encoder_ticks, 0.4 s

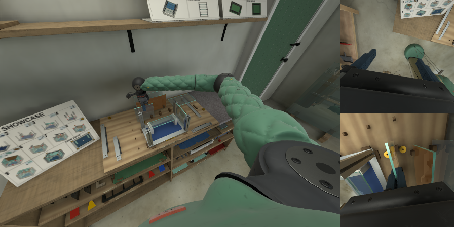R joints 77 40 -87 99 -101 86 -31, 793 -152 973, 0 0 -100, 100 0 0, 4. L joints 24 112 -2 113 118 -102 21, 496 602 1434, 0 0 -100, 0 -100 0, 110. Torso joints 776. Base. Head -27 43. Camera 135 -34 1540, 64 -33 -69, -45 -89 1
2921,2504,1059,3174,899,3023,1693,4,2322,3328,2022,3339,3396,893,2288,110,776,0,0,2048,1742,2541

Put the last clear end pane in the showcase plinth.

2926,2507,1062,3179,904,3029,1696,0,2324,3328,2020,3339,3396,893,2288,110,776,0,0,2048,1743,2540
